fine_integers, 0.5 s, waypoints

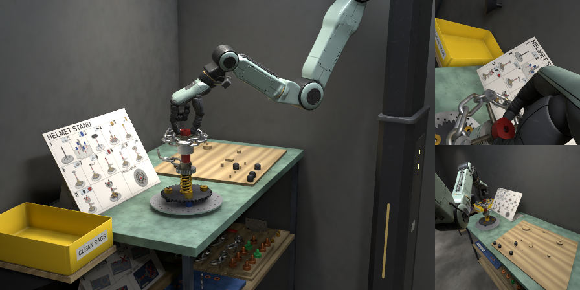R 454 503 258, 8 -4 -100, 78 63 3, 15, tips 20 33 148, 21 80 150, 8 53 86, -13 49 76. Camera -607 2163 763, 48 -84 -27, -87 -49 0
45390,50278,25838,13160,27516,-88,1467,1973,3256,14803,2054,7998,14973,837,5267,8568,-1338,4870,7606

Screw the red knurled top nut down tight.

45412,50256,25875,18390,24317,-367,25,2396,6263,13815,2522,5112,13980,839,5273,7916,-1337,4924,7109
